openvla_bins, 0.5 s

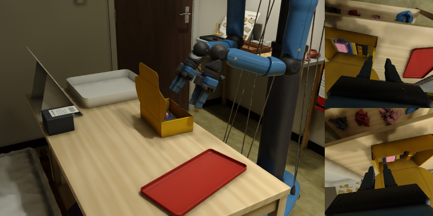R 57 -91 1559, -56 83 7, 43 36 -83, 26. L 139 -17 1358, -38 90 20, 42 36 -83, 36. Base. Camera 663, 0 -92 -40

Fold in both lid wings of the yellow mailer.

104 111 134 122 74 115 98 118 112 108 120 181 149 98 128 128 128
